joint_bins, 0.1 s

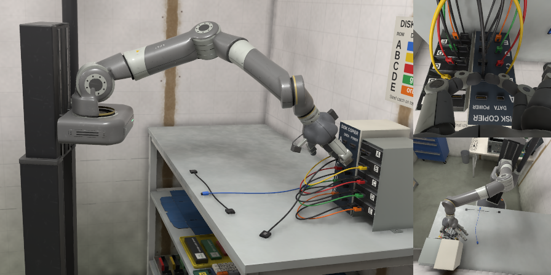R joints -14 66 -64 80 83 76 158, 834 -186 170, 64 20 -75, -30 96 0, 7, tips 0 -14 156, 30 125 157, 0 16 159, -30 124 157. Torso joints 773. Base. Camera 433 -1662 613, 0 97 -26, 100 2 5

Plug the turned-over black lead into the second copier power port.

128 128 128 127 128 127 129 1 128 130 127 128 126 130 128 124 126 128 124 131 128 128 128 128
